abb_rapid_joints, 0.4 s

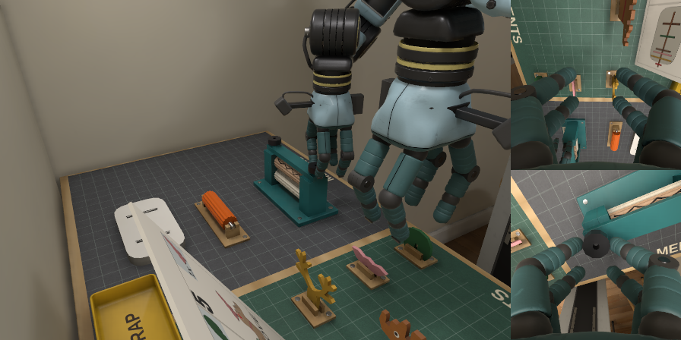R joints 27 26 -60 115 37 -103 158, 335 -63 108, 0 0 -100, -3 -100 0, 25, tips 19 -20 131, 19 21 131, -19 20 131, -19 -20 131. L joints 33 60 -49 132 -116 98 80, 344 214 194, -1 0 -100, 94 33 -1, 40, tips 19 28 131, 19 -28 131, -19 -28 131, -19 28 131. Torso joints 816. Base. Camera 534 510 411, -11 -88 -46, -99 14 -3
T_ROB_R: MoveAbsJ [26.9,26.1,-60.4,114.9,37.2,-103.0,158.2], vmax, fine, tool0;
T_ROB_R: g_MoveTo 25.0;
T_ROB_R: Set_thumb [18.8,-20.4,131.0];
T_ROB_R: Set_index [18.6,20.9,131.2];
T_ROB_R: Set_middle [-18.6,20.2,131.4];
T_ROB_R: Set_ring [-18.6,-20.5,131.2];
T_ROB_L: MoveAbsJ [33.3,60.2,-48.9,132.1,-115.7,98.3,79.8], vmax, fine, tool0;
T_ROB_L: g_MoveTo 40.1;
T_ROB_L: Set_thumb [18.6,28.4,131.0];
T_ROB_L: Set_index [18.6,-27.9,130.9];
T_ROB_L: Set_middle [-18.6,-27.9,130.9];
T_ROB_L: Set_ring [-18.6,27.9,130.9];
Set_torso [815.6];
Set_base [0.0,0.0,0.0];

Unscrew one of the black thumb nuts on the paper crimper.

T_ROB_R: MoveAbsJ [25.3,24.6,-59.0,114.7,35.3,-104.4,167.0], vmax, fine, tool0;
T_ROB_R: g_MoveTo 5.7;
T_ROB_R: Set_thumb [18.8,-0.8,122.2];
T_ROB_R: Set_index [18.6,-8.8,117.3];
T_ROB_R: Set_middle [-18.6,-9.5,117.1];
T_ROB_R: Set_ring [-18.6,8.9,116.9];
T_ROB_L: MoveAbsJ [33.3,60.3,-48.8,132.2,-115.7,98.3,79.8], vmax, fine, tool0;
T_ROB_L: Set_thumb [18.6,28.4,130.6];
T_ROB_L: Set_index [18.6,-27.6,130.7];
T_ROB_L: Set_middle [-18.6,-27.5,130.7];
T_ROB_L: Set_ring [-18.6,27.6,130.7];
Set_base [-0.1,-0.1,0.0];
